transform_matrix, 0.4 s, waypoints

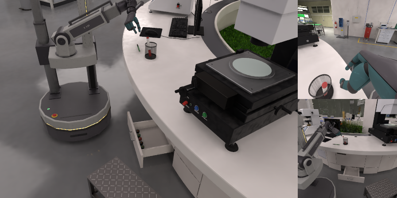R 299 497 976, 47 37 -80, 69 -72 7, 14, tips 15 22 121, 16 66 122, 7 36 86, -9 31 78, -18 32 70. Camera 1891 138 1632, -77 22 -60, 25 97 4
matrix: 0.554 0.689 0.467 0.299 0.582 -0.722 0.374 0.497 0.595 0.065 -0.801 0.976; gripper: 0.014; thumb: 0.015 0.022 0.121; index: 0.016 0.066 0.122; middle: 0.007 0.036 0.086; ring: -0.009 0.031 0.078; little: -0.018 0.032 0.070

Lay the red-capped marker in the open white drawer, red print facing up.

matrix: 0.565 0.662 0.491 0.305 0.546 -0.747 0.379 0.511 0.618 0.054 -0.784 0.963; gripper: 0.012; thumb: 0.015 0.023 0.122; index: 0.016 0.072 0.123; middle: 0.006 0.036 0.087; ring: -0.009 0.032 0.078; little: -0.018 0.033 0.071
